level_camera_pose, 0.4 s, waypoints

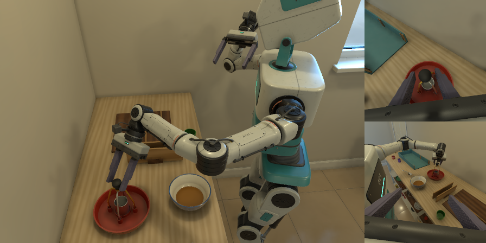R 205 537 1118, -45 50 -74, -82 10 56, 128. L -229 763 642, -36 80 -49, -80 0 60, 54. Base. Camera 930, 0 61 79, 100 0 0
R551634530455550426418510556128 L443691411464580451420500560054 B500500500

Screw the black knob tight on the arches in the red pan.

L443690411489598485420500560054
